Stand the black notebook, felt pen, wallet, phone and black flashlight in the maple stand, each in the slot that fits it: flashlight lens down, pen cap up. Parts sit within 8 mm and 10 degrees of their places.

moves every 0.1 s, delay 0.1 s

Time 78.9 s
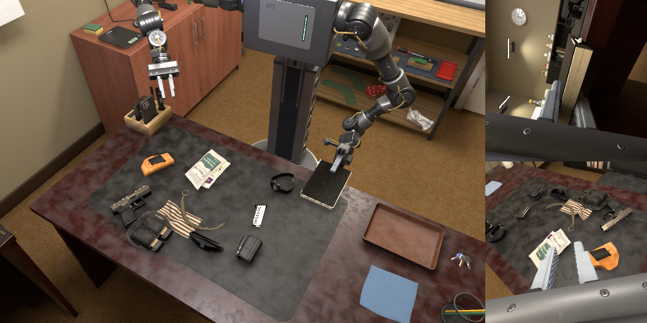C548 R424714522521557421403500474024e386662635 L582780488450498414499600499016e656735559

L500464500
L500457500
L500454500
L500454500
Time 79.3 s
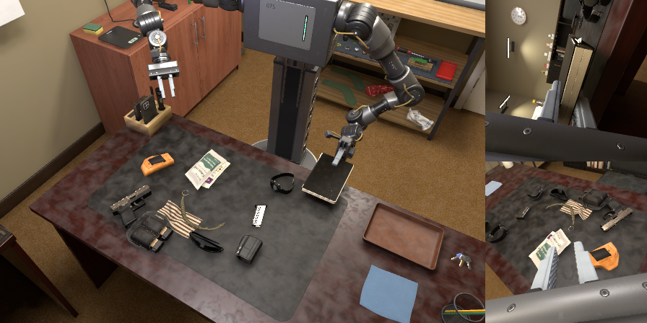C548 R424714522521557421403500474024e386662635 L582768488450500413500600500016e663729556

L500454500
L500457500
L500465500e510486491
L500474500
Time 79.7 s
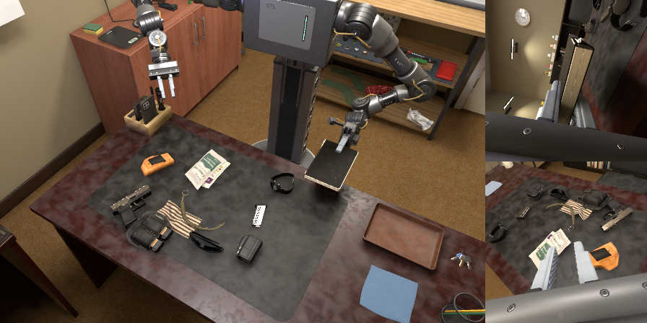C548 R424714522521557421403500474024e386662635 L582749488450500413500600500016e670721553

L500485500
hold
hold
hold
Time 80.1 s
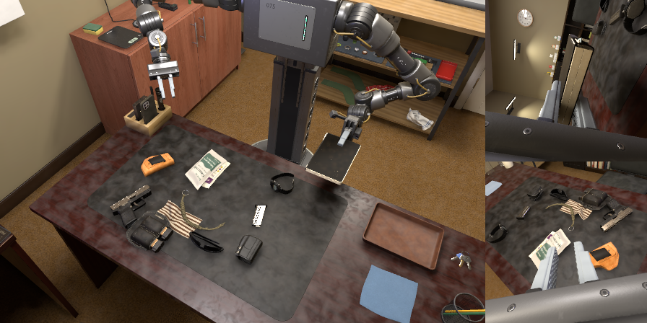C548 R424714522521557421403500474024e386662635 L582742488450499413499600499016e672718551

B500500499
L500499500498500501500 B500500493
B500500484
B500500474
R499500502 L499499501 B500500466
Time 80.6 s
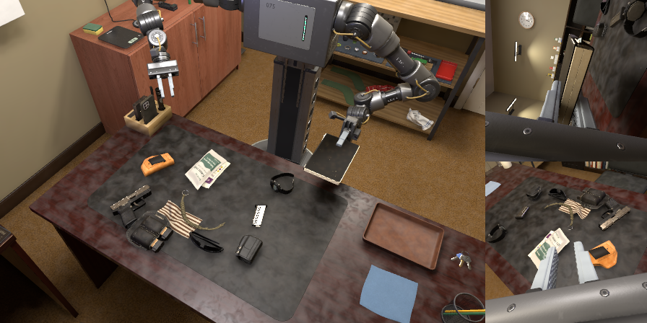C548 R423714524519557420403500476024e387662638 L580743487448498414499600498016e671718549

L498499501 B500500458
B500500450
L499499500499501500500 B500500443
B500500437
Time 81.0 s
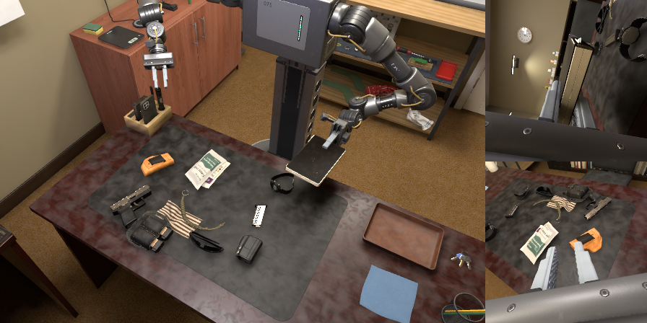C548 R414714540510557419401500488024e392662657 L565743484439498421499600499016e663719535

R499500501 B500500431
B500500426
B500500423
B500500418
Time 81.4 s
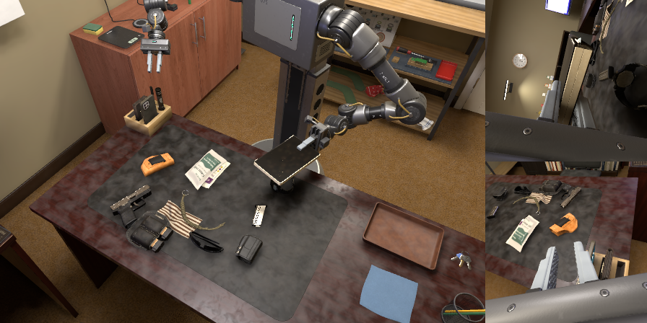C548 R403714567494557418400500507024e404662686 L540743483424498435499600499016e646718513

R501499501 B500500415
B500500414
B500500414
R500500500 B500500413
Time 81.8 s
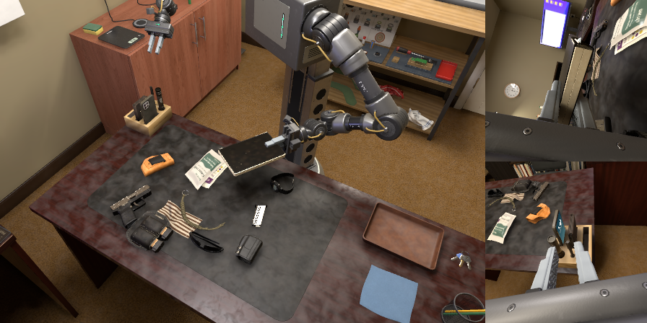C548 R397714603475557422405500531024e427662718 L510743488411498455499600499016e621718492

B500500416
L500499500 B500500418
B500500421
B500500424
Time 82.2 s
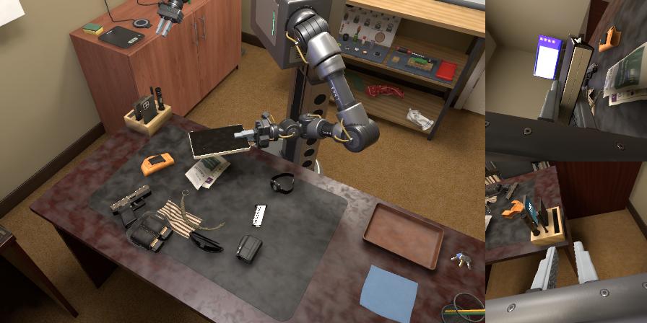C548 R400714640456557431415500553024e457662744 L482743501402498478498600499016e590718478

B500500429
B500500434
B500500441
R500500499 B500500448
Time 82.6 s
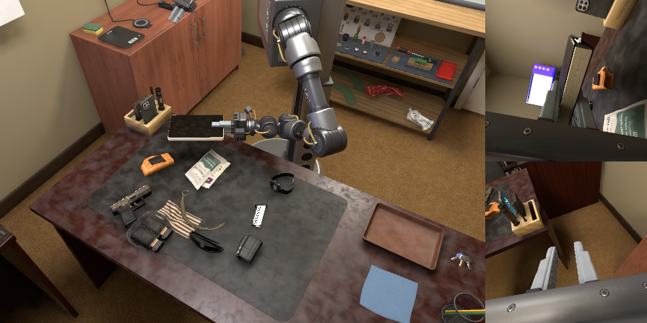C548 R410714670443557441428500570024e488662760 L461743517400498499498600500016e561718472

B500500455
B500500463
L501499499 B500500471
R500500499 B500500480
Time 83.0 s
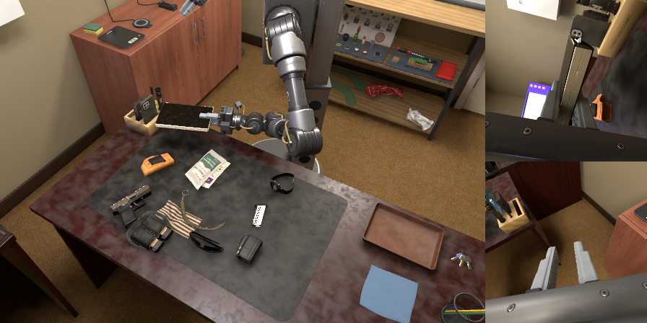C548 R420714688435557449438500579024e508662766 L449743529401498513498600500016e543718471

B500500489
L501499499
R499499499
hold
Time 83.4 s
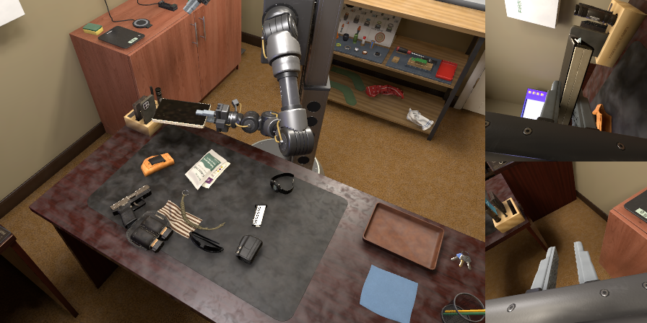C548 R423714692433557452442500581024e515662767 L446743533401498517498600500016e537718471

R500500500
hold
hold
hold
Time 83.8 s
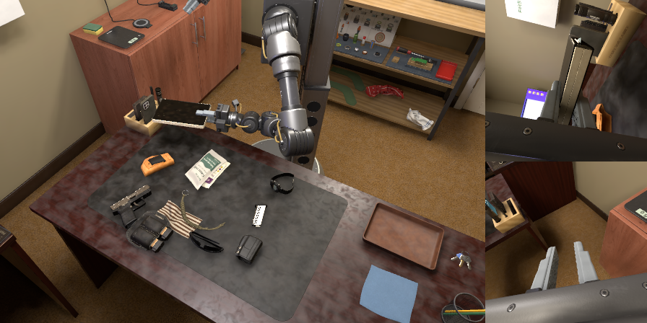C548 R422714692433557452442500581024e514662767 L447743532401498517498600500016e538718471

L497493502498503503500
L494485505496507505500
L490476508494511507500
L488471510493513509500
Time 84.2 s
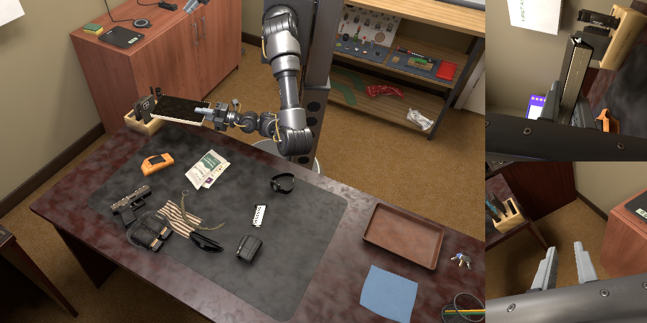C548 R422714692433557452441500581024e514662767 L445739534403495523494600497016e536716469

L487468511492515510500
L488467512491515510500
L488467512491515510500
L488468511491515510500
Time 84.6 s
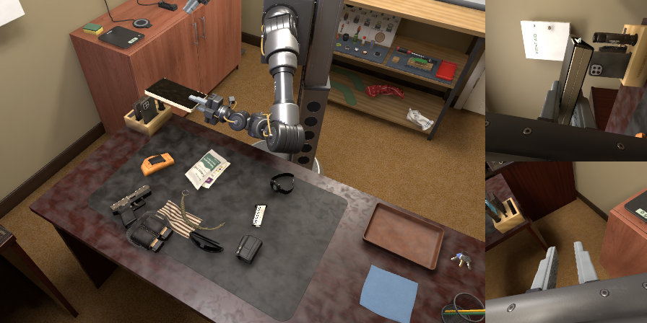C548 R422714692433557452442500581024e514662767 L440726539411488544480597487016e527705461

L488469510492515510500
L488470510492515510500
L488472510492515511500
L489473510491515511500
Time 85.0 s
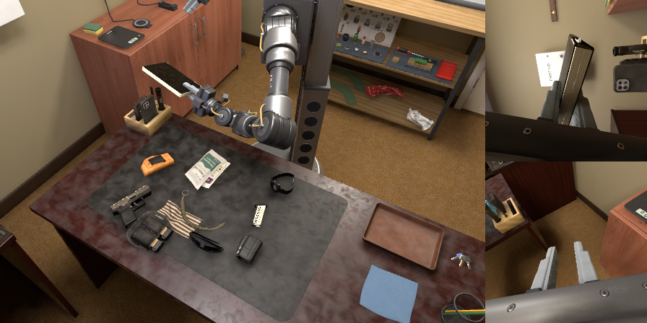C548 R422714692433557452442500581024e514662767 L435714543425484564464591482016e518692456

L489474510491515511500
L490475510492514510500
L490476510492514511500
L490478509492514511500
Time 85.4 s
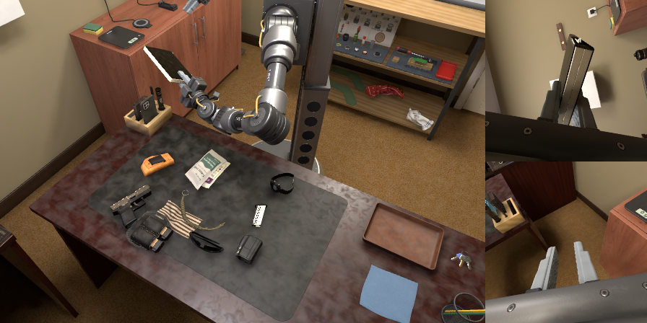C548 R422714692433557452442500581024e514662767 L431704548444483581447582480016e512684454

L490479509492514511500
L490480509492514511500
L490481508492514511500
L490483508493513511500
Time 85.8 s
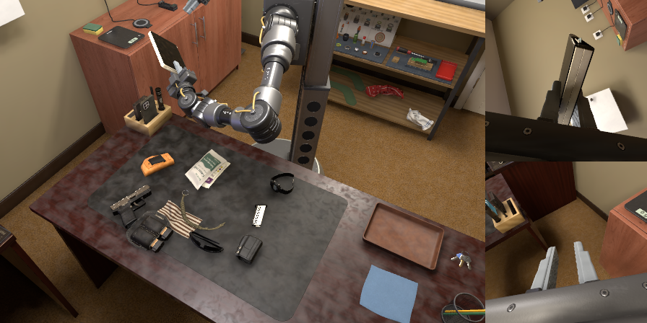C548 R422714692433557452442500581024e514662767 L427696552465488593431570483016e506682454

L490484508493513511500
L490485508493513511500
L490486508492513511500
L490488508492513511500
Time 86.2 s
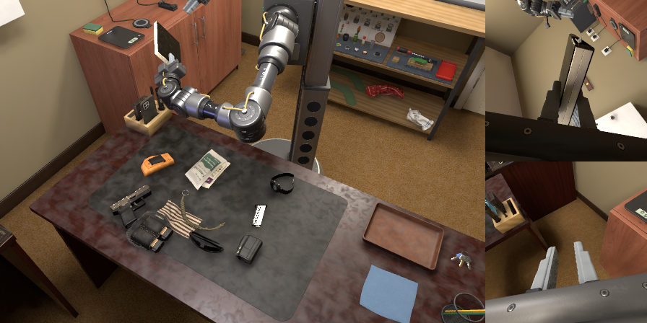C548 R422714692433557452442500581024e514662767 L423690555486495599419557491016e497685458

L490489507492514512500
L490490507492513511500
L490490507491513511500
L489490507490513511500
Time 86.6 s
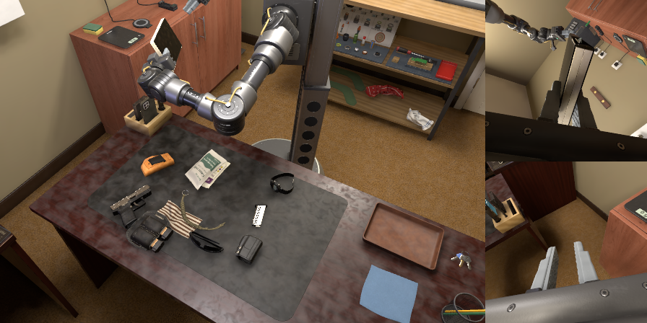C548 R422714692433557452442500581024e514662767 L419686558505508600410543502016e482683463

L489490507490513511500
L489491507491512510500
L489493507490512510500
L488494507490512510500
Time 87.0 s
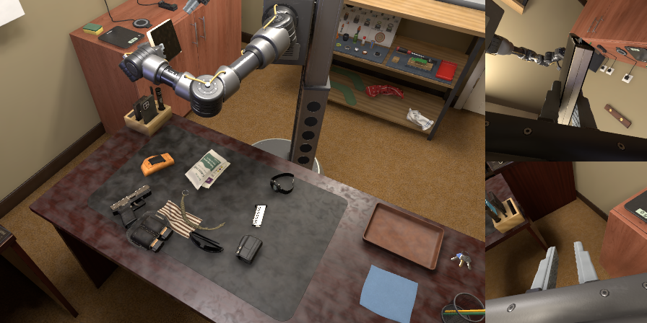C548 R422714692433557452442500581024e514662767 L414683560522525594406530514016e466672471

L488494507489512511500
L487495506489512511500
L487496506489511510500e478445536
L487497506488511510500e481445538
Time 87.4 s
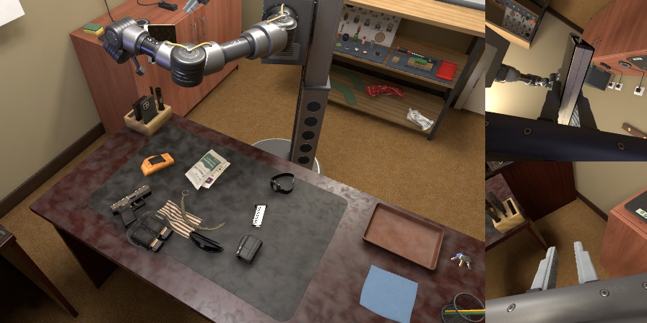C548 R422714692433557452442500581024e514662767 L409681563533544584406518527016e452653484

L486499505487510511500e484451541
L485500506487509511500e485457546
L484502506486509511500e488462546
L483504506486508510500e490468546
